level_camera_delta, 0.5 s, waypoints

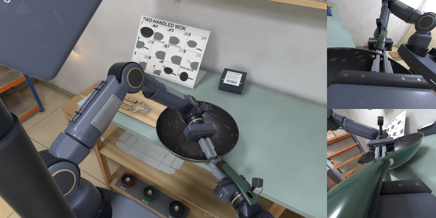R 177 679 457, -45 2 89, 85 32 42, 7. L 169 658 488, 32 22 -92, -88 -28 -38, 10. Base. Camera 746, 0 67 74, 100 0 0

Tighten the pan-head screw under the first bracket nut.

R500499501500500500497 L502501497500500500500 B500500500
